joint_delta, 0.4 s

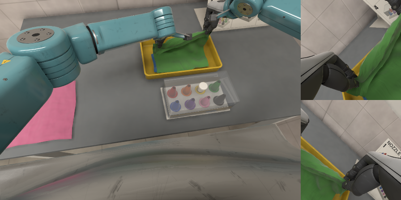R joints 66 57 -66 101 44 -62 49, 571 -303 138, 7 0 -100, 100 -1 7, 0, tips 16 34 124, 22 46 124, 5 44 124. L joints 79 -11 -93 58 34 -67 77, 575 -115 88, 8 -1 -100, -99 8 -8, 0, tips 16 -38 125, 21 -50 126, 5 -48 125. Torso joints 333. Base. Head -9 66. Camera 118 -9 546, 40 -6 -91, -15 -99 0

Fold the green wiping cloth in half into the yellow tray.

R486475494454486528490500t502530486i496480489m501493495 L478484493438487557477500t504465482i497523488m500511493 B500500500 E500500
